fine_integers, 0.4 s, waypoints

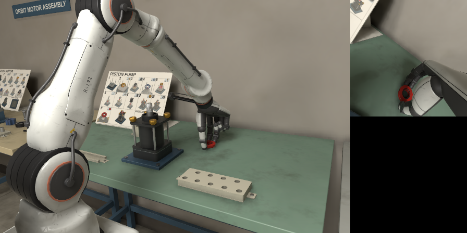R 730 -42 21, 1 0 -100, 100 -2 1, 50, tips 21 22 177, 34 94 178, 9 94 179, -14 57 94, -30 55 84. Base. Camera -225 -462 432, 82 49 -28, 50 -86 -5
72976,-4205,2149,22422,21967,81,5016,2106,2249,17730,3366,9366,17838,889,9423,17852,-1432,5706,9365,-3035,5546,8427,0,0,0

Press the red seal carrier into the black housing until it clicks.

73010,-4177,2072,22352,21902,198,3186,2402,6040,16811,3180,7706,17315,805,7826,17196,-1425,5741,8658,-2945,5730,7779,-11,-4,2
